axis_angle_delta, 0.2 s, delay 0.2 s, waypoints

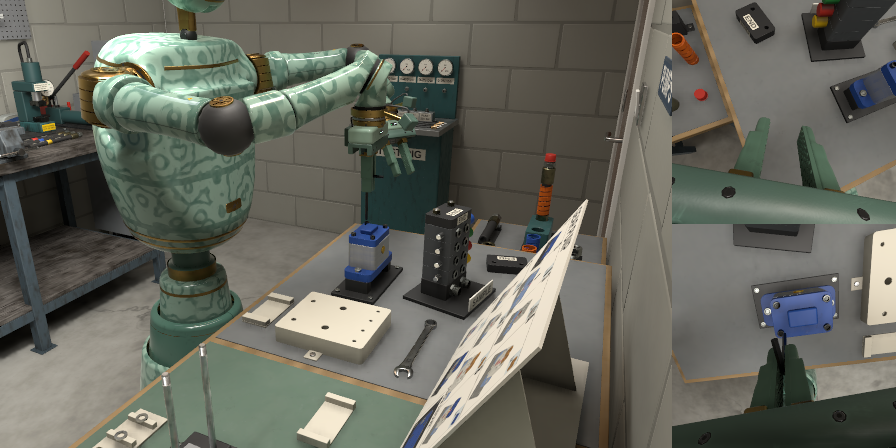R 520 -49 200, 1 0 -100, 9 -100 0, 4. L 516 174 176, 48 -32 -82, -54 -84 0, 30. Base. Camera 908 -1000 506, -41 84 -35, 90 43 0

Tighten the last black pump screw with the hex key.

right position: -0.1 0.0 0.0; rotation: 0.01 0.00 1.00 52.5; gripper: 0.0
left position: 0.1 0.0 0.0
base: 0.0 0.0 0.0
